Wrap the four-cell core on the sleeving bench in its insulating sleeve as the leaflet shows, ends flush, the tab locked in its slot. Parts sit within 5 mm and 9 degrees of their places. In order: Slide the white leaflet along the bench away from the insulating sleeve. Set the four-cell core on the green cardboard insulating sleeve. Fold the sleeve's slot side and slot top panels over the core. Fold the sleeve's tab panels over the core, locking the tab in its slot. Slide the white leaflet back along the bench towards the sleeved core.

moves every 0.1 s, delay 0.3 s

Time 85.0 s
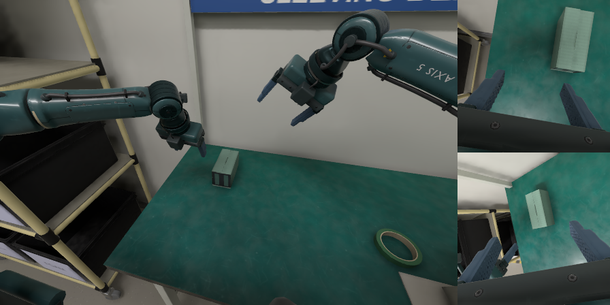C536 R537547358466580550584549479097e607527277 L471583366506590543596507472079e402529308 E515536

R545499464497500490500e526495468
R545499465497500490500e523496468
R545499465496500490505e521497467
R545499465496500490500 Le501497500
R545499465497500490500
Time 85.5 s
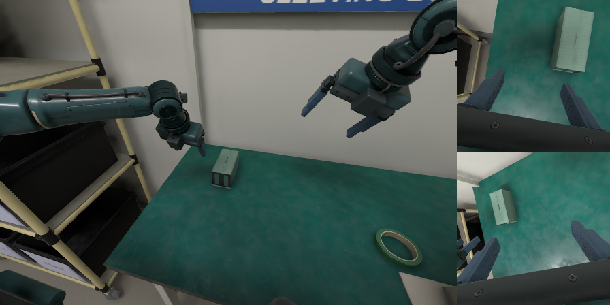C536 R561546339482587546592531477101e621524261 L471583366506590543596507472079e401529308 E515536

R545499464497500489500
R545498465497500489503
R541498468497500491500
R536499472497500492500
R527499479498500494500
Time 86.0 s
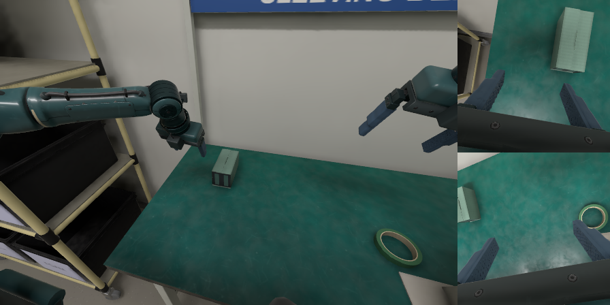C536 R585545321499591541596512476109e630525243 L471583366506590543596507472079e402529308 E515536

R518499487499500496500
R509500494
R503500498499500499500
hold
hold
